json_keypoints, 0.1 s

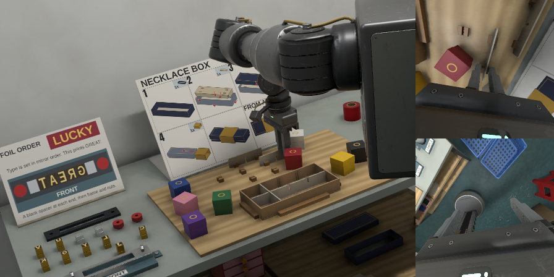R 445 -388 381, 0 0 -100, 0 -100 0, 110. L 607 378 36, 0 0 -100, 83 55 0, 19. Base. Camera -1021 213 832, 89 20 -41, 15 -98 -16
{"right": {"points": [444.6, -388.5, 500.8, 444.6, -323.5, 380.8, 444.6, -453.5, 380.8]}, "left": {"points": [606.9, 378.0, 155.8, 622.8, 388.4, 35.8, 590.6, 367.1, 35.9]}, "base": [0.0, 0.0, 0.000]}

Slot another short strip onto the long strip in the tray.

{"right": {"points": [444.6, -388.3, 500.9, 444.6, -323.3, 380.9, 444.6, -453.3, 380.9]}, "left": {"points": [606.9, 378.1, 155.9, 615.0, 383.3, 35.9, 598.3, 372.3, 36.0]}, "base": [-0.1, 0.0, 0.000]}
